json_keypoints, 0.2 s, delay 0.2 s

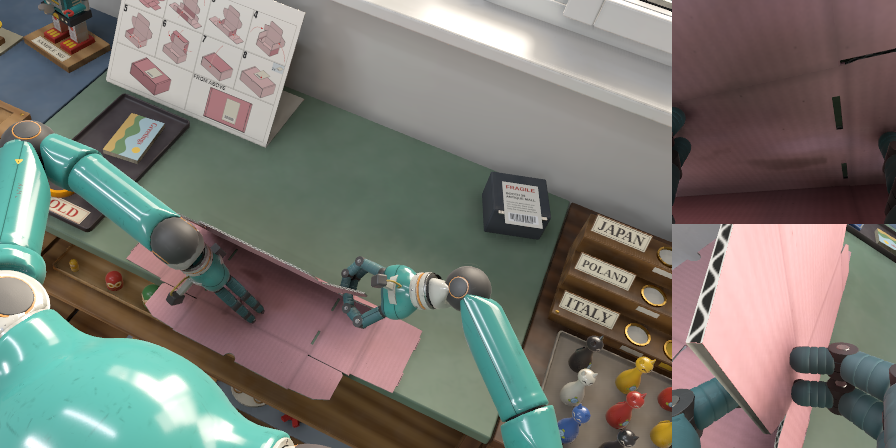R 469 -120 853, -7 81 -58, 84 37 40, 0, tips 0 -5 127, 12 11 129, -12 11 128. L 424 85 779, 38 -16 -91, 34 94 -3, 126, tips 0 76 146, 12 -75 146, -12 -74 146. Base. Camera -193 -300 1861, 61 20 -77, 44 -89 11
{"right": {"points": [477.7, -217.2, 922.8, 460.3, -123.9, 848.8, 477.1, -116.5, 856.8], "thumb": [0.0, -5.5, 127.2], "index": [11.5, 11.2, 128.8], "middle": [-11.5, 11.4, 128.2]}, "left": {"points": [377.8, 104.3, 888.0, 448.1, 153.3, 776.8, 399.2, 15.8, 781.1], "thumb": [0.0, 75.9, 145.5], "index": [11.5, -74.7, 145.9], "middle": [-11.5, -74.2, 146.5]}, "base": [0.0, 0.0, 0.000]}

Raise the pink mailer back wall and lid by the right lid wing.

{"right": {"points": [558.2, -212.1, 947.4, 523.1, -123.5, 873.7, 540.3, -114.7, 878.9], "thumb": [0.0, 3.1, 122.5], "index": [11.5, 4.3, 126.2], "middle": [-11.5, 4.3, 125.4]}, "left": {"points": [380.0, 106.2, 880.9, 447.1, 150.7, 768.2, 401.1, 20.3, 774.3], "thumb": [0.0, 68.4, 147.9], "index": [11.5, -68.8, 148.9], "middle": [-11.5, -74.3, 146.4]}, "base": [0.1, 0.0, 0.000]}
